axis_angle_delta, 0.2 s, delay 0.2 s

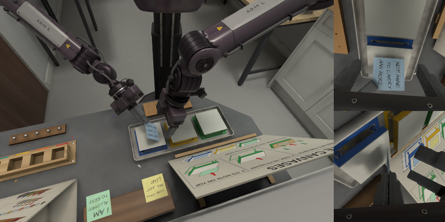R 465 -87 900, 56 63 -54, -20 74 64, 0. L 479 -19 910, 7 -26 -96, 97 26 0, 90. Base. Camera 772 -25 1415, -56 3 -83, 2 100 2

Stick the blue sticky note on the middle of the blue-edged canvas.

right position: -0.2 -0.1 -1.2; rotation: 0.67 -0.46 -0.59 2.3; gripper: 0.0
left position: 0.8 -3.1 -4.0; rotation: 0.18 0.37 -0.91 0.1; gripper: 7.7
base: 0.0 0.0 0.0
